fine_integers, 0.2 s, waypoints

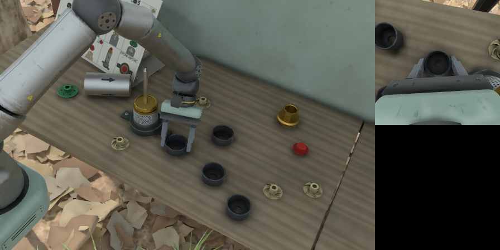R 452 -266 22, -48 -15 -87, -30 95 0, 65. Base. Camera -305 -671 967, 63 31 -71, 50 -87 6
45199,-26582,2219,3994,-25923,1044,6476,0,0,0

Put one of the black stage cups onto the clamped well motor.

45198,-26583,2572,4001,-25924,1044,5100,-2,0,0
